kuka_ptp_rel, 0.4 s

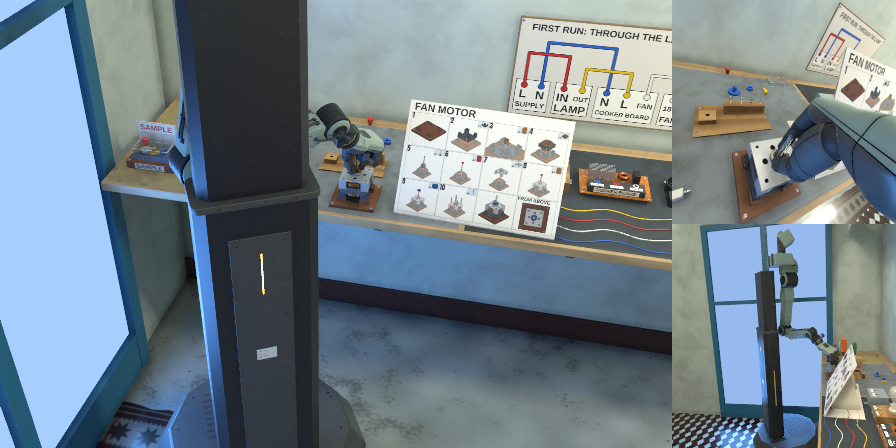R joints 77 -19 118 18 -60 -6, 250 -348 102, 24 1 -97, 34 -94 7, 4, tips 21 41 149, 21 73 150, 8 54 76, -13 52 67. Torso joints 777. Base. Camera -1432 219 1183, 78 -24 -58, -28 -96 1

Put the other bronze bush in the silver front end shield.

GRIP(16.0)
SET_thumb({thumb_x -0.9, thumb_y -11.3, thumb_z 0.0})
SET_index({index_x -1.1, index_y 7.9, index_z 0.0})
SET_middle({middle_x 0.0, middle_y -3.0, middle_z 5.1})
SET_ring({ring_x 0.0, ring_y -3.0, ring_z 7.1})
